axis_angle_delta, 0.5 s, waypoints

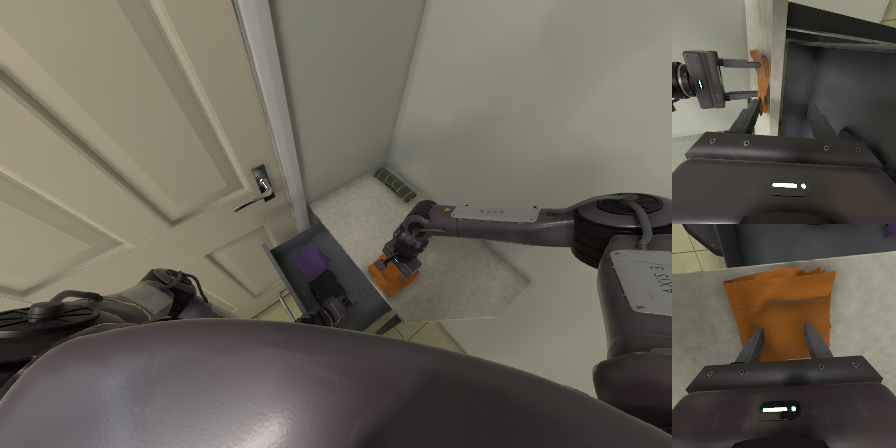R 429 -141 815, 0 0 -100, 71 70 0, 57. L 321 -31 798, 66 -67 -34, -24 25 -94, 69. Base. Head 9 57. Camera 124 11 1530, 53 8 -84, 15 -99 0

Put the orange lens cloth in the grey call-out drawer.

right position: -1.9 1.8 -0.1; rotation: 0.05 0.29 0.96 0.3
left position: 0.0 0.0 0.0; rotation: 1.00 -0.04 -0.05 0.1
base: 0.0 0.0 0.0
